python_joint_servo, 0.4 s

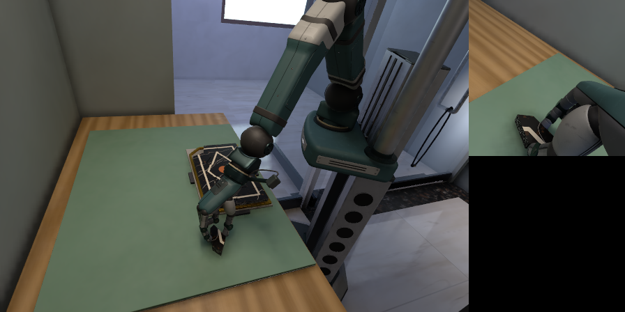R joints -58 35 114 -9 24, 338 500 35, -17 21 -96, 78 63 0, 14, tips 15 26 124, 15 66 126, 7 44 66. Torso joints 629. Base. Camera 261 866 515, 13 -82 -56, -97 -23 11
arm.servo_j([-1.015, 0.619, 1.985, -0.155, 0.427])
arm.gripper.move(0.014)
arm.move_thumb(0.015, 0.026, 0.124)
arm.move_index(0.015, 0.066, 0.126)
arm.move_middle(0.007, 0.044, 0.066)
torso.move(0.629)
base.move(0.000, 0.000, 0.000)

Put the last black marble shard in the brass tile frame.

arm.servo_j([-0.997, 0.541, 2.021, -0.130, 0.511])
arm.gripper.move(0.000)
arm.move_thumb(0.016, 0.036, 0.122)
arm.move_index(0.017, 0.055, 0.122)
arm.move_middle(0.007, 0.044, 0.064)
